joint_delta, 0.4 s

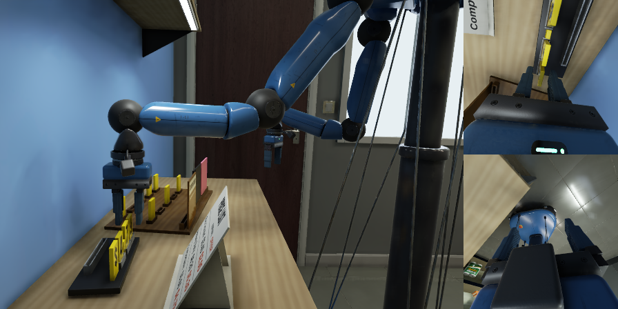R joints -9 1 106 0 -107 9, 433 -159 81, 0 0 -100, 0 -100 0, 94. L joints 50 32 60 0 -92 -102, 425 634 72, 0 0 -100, 78 63 0, 32. Torso joints 805. Base. Camera -108 1079 326, 51 -84 -16, -85 -52 3

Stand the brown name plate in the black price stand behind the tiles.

R501500500500500499500 L465424767500318505500 B500500500
